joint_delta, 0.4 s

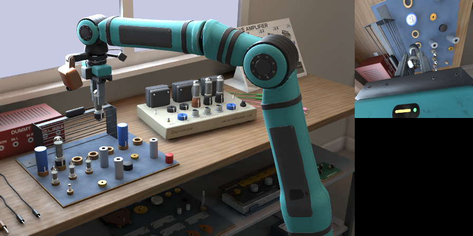R joints -12 12 81 0 87 -64, 766 157 202, 0 1 -100, -97 23 0, 28. Camera -352 1100 762, 59 -70 -40, -76 -64 1

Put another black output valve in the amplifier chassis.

R593477525495501431472
